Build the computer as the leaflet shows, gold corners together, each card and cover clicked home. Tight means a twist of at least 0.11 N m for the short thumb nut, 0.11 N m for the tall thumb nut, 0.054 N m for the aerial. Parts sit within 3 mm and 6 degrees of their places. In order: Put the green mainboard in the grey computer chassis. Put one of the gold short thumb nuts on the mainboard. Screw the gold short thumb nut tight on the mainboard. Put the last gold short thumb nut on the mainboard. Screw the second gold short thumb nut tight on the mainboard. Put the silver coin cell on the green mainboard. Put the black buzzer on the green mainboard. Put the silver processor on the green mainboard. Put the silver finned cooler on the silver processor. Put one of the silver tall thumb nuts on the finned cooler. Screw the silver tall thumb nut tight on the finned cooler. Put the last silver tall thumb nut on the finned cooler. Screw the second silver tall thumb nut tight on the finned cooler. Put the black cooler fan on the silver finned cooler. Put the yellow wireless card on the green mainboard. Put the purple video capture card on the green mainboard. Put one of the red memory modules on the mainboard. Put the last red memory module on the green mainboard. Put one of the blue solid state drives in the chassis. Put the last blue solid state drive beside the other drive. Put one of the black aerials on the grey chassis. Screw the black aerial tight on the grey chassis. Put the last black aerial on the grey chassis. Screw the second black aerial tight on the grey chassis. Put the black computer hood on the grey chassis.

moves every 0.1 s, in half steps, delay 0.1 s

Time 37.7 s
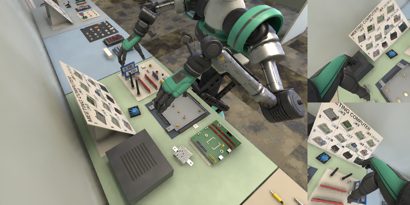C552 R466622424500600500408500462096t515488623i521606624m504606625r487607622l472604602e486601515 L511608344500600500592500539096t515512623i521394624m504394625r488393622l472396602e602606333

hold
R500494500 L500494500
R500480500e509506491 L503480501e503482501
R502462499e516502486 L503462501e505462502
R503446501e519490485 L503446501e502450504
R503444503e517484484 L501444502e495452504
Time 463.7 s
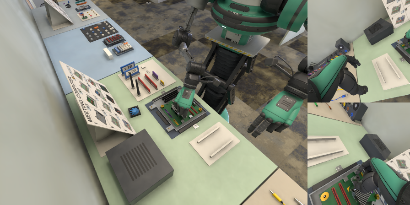C552 R531658363500600500454500411011t510528624i521563625m507545569r490542562l479541556e535623469 L586618323500600500573500569068t515495625i523412626m506411626r490460566l479461559e680598365

Rt495508499i505493499
Rt503509499i498491498
Rt508511499i494489497
Rt510508500
Ri496494498
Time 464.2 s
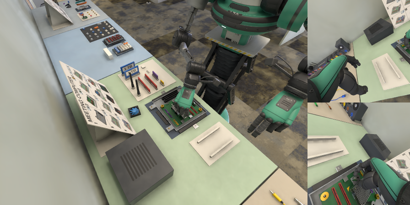C552 R531658363500600500454500411000t504536624i526554624m507545569r490542562l479541556e535623469 L586618323500600500573500569068t516495625i523412626m506411626r490460566l479461559e680598365

Rt510507499
Rt510507498i496494497
Rt511507497i495494497
Rt512508497i495494497
Rt512509497i495493497
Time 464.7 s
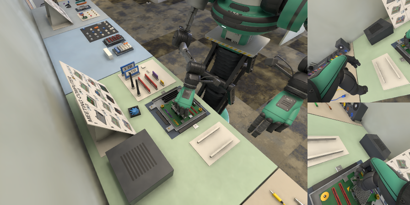C552 R531658363500600500454500411001t506534624i522556625m507545569r490542562l479541556e535623469 L586618323500600500573500569068t516495625i523412626m506411626r490460566l479461559e680598365

Rt512510497
hold
Rt508511497
Rt508507498i499495498
Rt507499500i498503500
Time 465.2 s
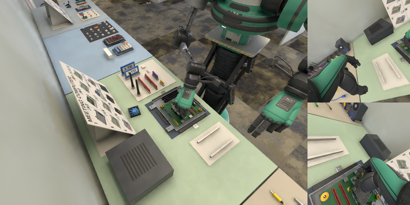C552 R531658363500600500454500411004t509532624i517558625m507545569r490542562l479541556e535623469 L586618323500600500573500569068t516495625i523412626m506411626r490460566l479461559e680598365

Rt508495500i498507500
Rt506496500
Rt502498500
Rt499499500i500501500
hold
Rt501500500
Rt500501500i499501500m500500502r500499502l500499501
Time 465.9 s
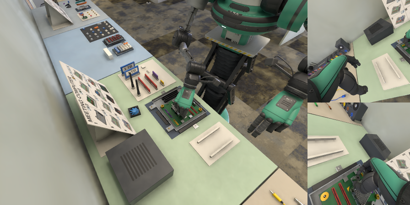C552 R531658363500600500454500411012t515527624i516565625m507545569r490542562l479541556e535623469 L586618323500600500573500569068t516495625i523412626m506411626r490460566l479461559e680598365

Rr500498504l500498503
Rt499499500i499502500
R500494500t499497500i500503500m499500502r500500502l500499502
R500484500r500500501e486492498
R500476500e477488497
R498476501m500499501e476488496
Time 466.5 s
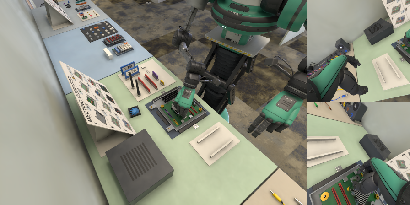C552 R531656363500600500454500411015t515526624i515568625m506545572r490540566l478539559e534623469 L586618323500600500573500569068t516495625i523412626m506411626r490460566l479461559e680597365

R501484502e485492496
Rm500499501
hold
R500500500m500500501
hold
Rt500499501i499502501
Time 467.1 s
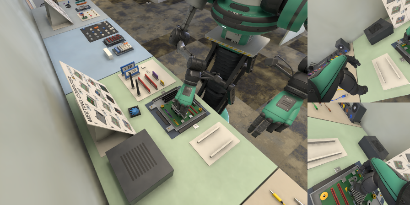C552 R531653363500600500454500411016t515525624i515568625m506544574r490540566l478539559e530621469 L586618323500600500573500569068t516495625i523412626m506411626r490460566l479461559e680597365

Rt500490502i499512502
Rt500477502i499525501
Rt500469499i500531498
Rt501473497i501524497
Ri501513497
hold
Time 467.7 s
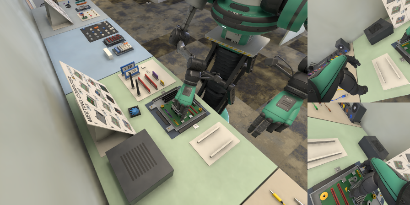C552 R531653363500600500454500411063t515495625i514601625m506544574r490540566l478539559e530621469 L586618323500600500573500569068t515495625i523412626m506411626r490460566l479461559e680597365

Rt500498499
Ri500499500
R500498500500496500500t500505501i500494502
R500498500499488498500t500511501i500489501
R497500499499482498500t500514501i500485498
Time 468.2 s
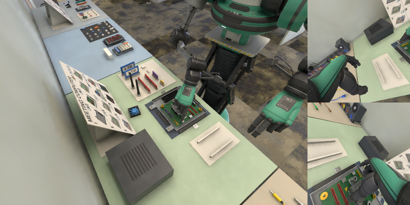C552 R531653363500600500455500411069t515489623i515603624m506544574r490540566l478539559e530621469 L586618323500600500573500569068t516495625i523412626m506411626r490460566l479461559e680597365

R497500499499482498500t499513496i500488496
R497500499500482500500t499512490i500490489
R497498499500482500500t500513483i501489484
R499498498499482498500t501509486i501490487
R500500500499482498500t501511492i501490494
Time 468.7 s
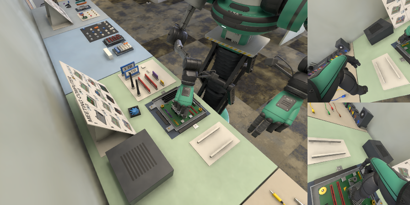C552 R530653363501600500470500405036t515511615i515581614m506544574r490540566l478539559e527620470 L586618323500600500573500569068t515495625i523412626m506411626r490460566l479461559e680597365

R500500500499486498500t501510497i501491499
Rt501505499i501495500
Ri500496500
Ri500498500
Rt500501500
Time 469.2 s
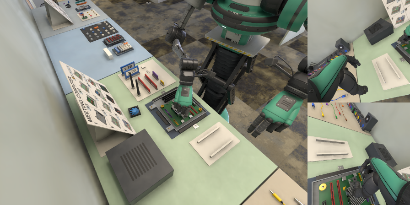C552 R530653363502600499479500402019t517523606i517569608m506544574r490540566l478539559e525619470 L586618323500600500573500569068t515495625i523412626m506411626r490460566l479461559e680597365

hold
Rt500502500i501497499m500500499r500500499l501500499
Rt500502500i500500499m500499500r499500500l501500500
Ri500499499
Ri499501500l500500501
R500504500t500501500i500501501
R500510500m500501500r501500500
R501514502
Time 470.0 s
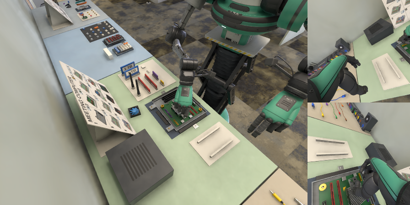C552 R530653363502600499479500402014t517526606i517567607m506543574r489540566l479539560e525619470 L586618323500600500573500569068t515495625i523412626m506411626r490460566l479461559e680597365

R501516502
R498516501
R500516500
R500510500
hold
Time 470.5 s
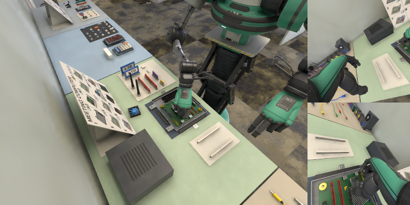C552 R530657363502600499479500402015t517526606i517568608m506544574r491540566l479539560e526620471 L586618323500600500573500569068t515495625i523412626m506411626r490460566l479461559e680597365

hold
R501500502
hold
R500500500
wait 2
R500502500
R500512500501500502500
R501520502502498504500
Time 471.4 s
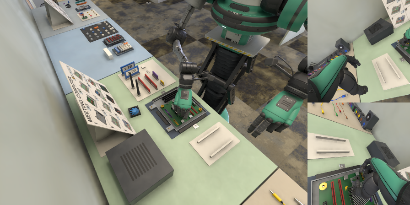C552 R530658363502600499479500402015t517526606i517568608m506544574r491540566l479539560e526620471 L586618323500600500573500569068t516495625i523412626m506411626r490460566l479461559e680597365

R501516502
hold
hold
Rt500503500i500497500
Rt501505500i501495500
Ri501495500
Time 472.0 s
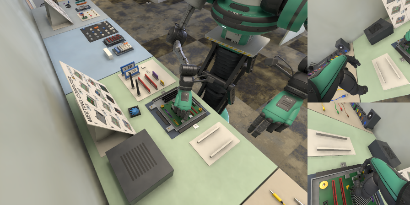C552 R530661363501600500479500402014t517526606i517568608m506544574r491540566l479539560e527620471 L586618323500600500573500569068t516495625i523412626m506411626r490460566l479461559e680597365

Ri500495500
Rt500497500i500495500
Ri500495500
Ri501495500
Rt500500499i500499499
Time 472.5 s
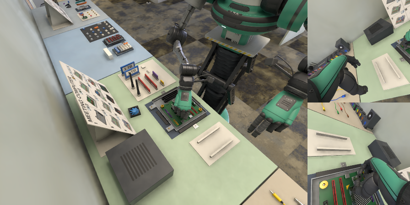C552 R530661363501600500479500402009t517528607i518560608m506544574r491540566l479539560e527620471 L586618323500600500573500569068t516495625i523412626m506411626r490460566l479461559e680597365

Rt501509497i502493495m500500498r500500498l500500498
Rt502517494i503486491m500500497r500500497
Rt502520491i504482488m500500497l501500497
Rm500500497r500500497l501501497
Rt503520489i505479486m500500497r500500497
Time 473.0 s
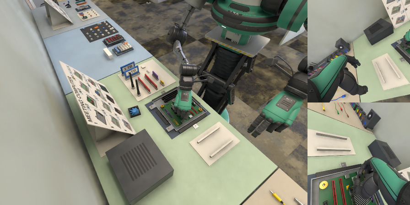C552 R530661363501600500479500402006t517531606i518559608m506544572r491540564l479539558e527620471 L586618323500600500573500569068t515495625i523412626m506411626r490460566l479461559e680597365

Rt502520489m500500497l500500498
Rm500500497r499500497l500500498
hold
Ri505478484m500500497r500501497l500501498
hold
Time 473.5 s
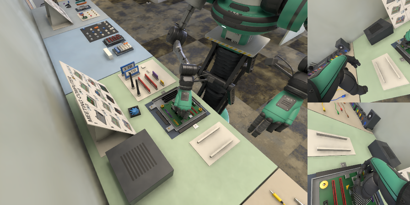C552 R530661363501600500480500402005t517532607i518559609m506544567r490540559l479540554e527620471 L586618323500600500573500569068t515495625i523412626m506411626r490460566l479461559e680597365

Rm500500497r500501498l500501498
R500502500500504500500
R499502498500514500500
R499502498500526500500m500501499r500501499l500501499
R499502498500532500500
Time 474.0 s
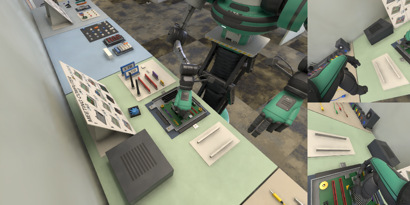C552 R530661363501600500476500403005t517532607i518559609m506544564r490541557l478541552e527620471 L586618323500600500573500569068t515495625i523412626m506411626r490460566l479461559e680597365

R499502498500534500500
R499502498500534500500r499501499
R499502498500536500500
R499502498503536501500
R499502498503534501500
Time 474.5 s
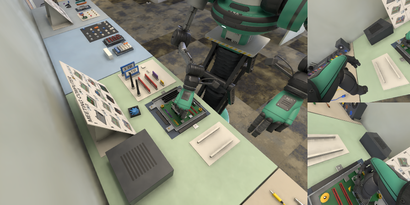C552 R530661363501600499449500414005t516532607i518559609m506545563r490542556l478542551e534623469 L586618323500600500573500569068t516495625i523412626m506411626r490460566l479461559e680597365

R499502498500534500500
R497502499500536500500
R497502499500536500500
R497502499500532500500e517498479
R497502499502522499500
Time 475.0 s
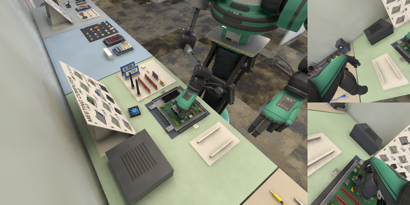C552 R531661363500600499426500433005t514532607i519560609m506545563r490543556l478542551e540624465 L586618323500600500573500569068t515495625i523412626m506411626r490460566l479461559e680597365

hold
Rt508519488i504478484
hold
hold
R497502499500512500500
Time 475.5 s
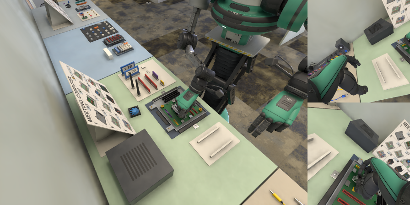C552 R531661363501600500420500440005t513532607i519560609m506545563r490543556l478542551e542624463 L586618323500600500573500569068t516495625i523412626m506411626r490460566l479461559e680598365

R497502499500522500500e501494484
R497502499500528500500e493488479
R497502499500526500500e490486478
R497502499502518499500
hold
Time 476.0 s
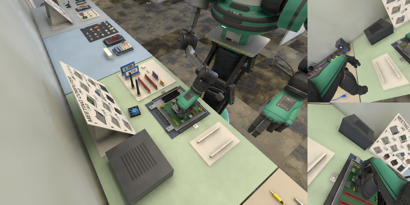C552 R530661363500600499412500453005t513532607i519560609m506545563r490543556l478542551e541622460 L586618323500600500573500569068t516495625i523412626m506411626r490460566l479461559e680597365

hold
R497502499500512500500t509520487e493492490
R497502499500522500500e489486481
R497502499500528500500e491484476
R497502499500528500500e493484475
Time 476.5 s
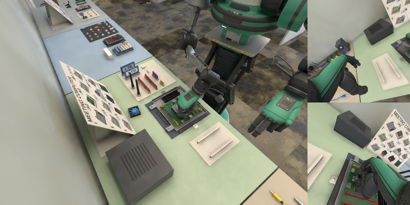C552 R530661363500600500407500462005t513532607i519560609m506545563r490543556l478542551e540620457 L586618323500600500573500569068t516495625i523412626m506411626r490460566l479461559e680597365

R498502501502518499500
R498502501502508499500
hold
hold
R498502501500516500500e499490487
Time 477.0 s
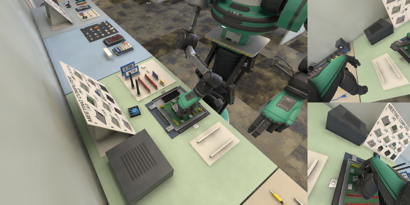C552 R530661363500600500403500474005t513532607i519559609m506545563r490543556l478542551e539618454 L586618323500600500573500569068t516495625i523412626m506411626r490460566l479461559e680598365

R498502501500526500500t511520487i504479485e499484478
R498502501500522500500
hold
hold
hold
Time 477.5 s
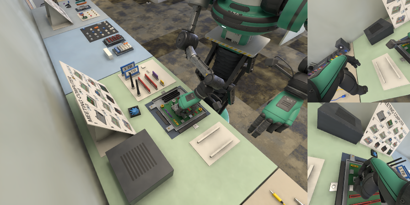C552 R530661363500600500401500486005t518532607i518558609m506545563r490543556l478542551e539616451 L586618322500600500573500569068t516495625i523412626m506411626r490460566l479461559e680597365

Rt503511494i502489494
Rt499500500i500499500
Rt500499500i500501500
Rt500498500i500502500
Rt500497500i499503500
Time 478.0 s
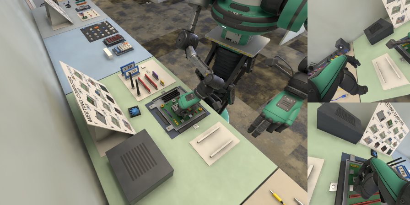C552 R530661363500600500401500487005t518532607i518559609m506545563r490543556l478542551e539616451 L586618323500600500573500569068t515495625i523412626m506411626r490460566l479461559e680597365

Rt500496501i499503500
Rt499493500i499509499m500499504r500500503l500499503
Rt499496499i499507499m500500506r500499503
Rt499499499m500500506r500498507l501498506
Rm500500506r500499504l500499503
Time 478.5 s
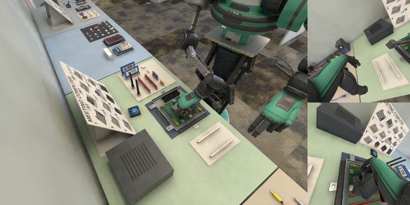C552 R530661363500600500401500487016t517524607i517567608m506544566r490542558l478541553e539616451 L586618323500600500573500569068t516495625i523412626m506411626r490460566l479461559e680597365

Rm500499505l500500503
Rm500499504r500500502l500500502
hold
Rr500500502
Rr500500502l501500501
R500490500e490494498
